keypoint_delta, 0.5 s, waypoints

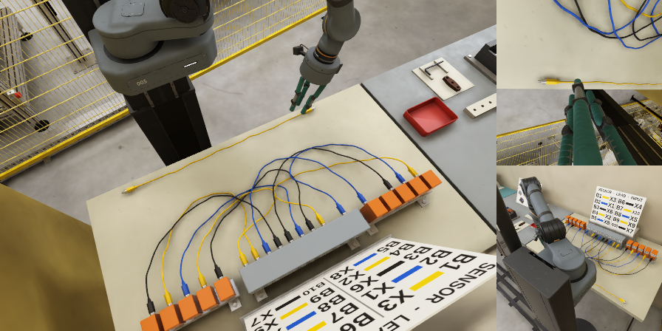R 144 750 599, -24 97 -9, -15 -13 -98, 30. Base. Camera 1683, -3 89 45, 100 4 0

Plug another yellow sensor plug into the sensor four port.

R527542526499500495508500494
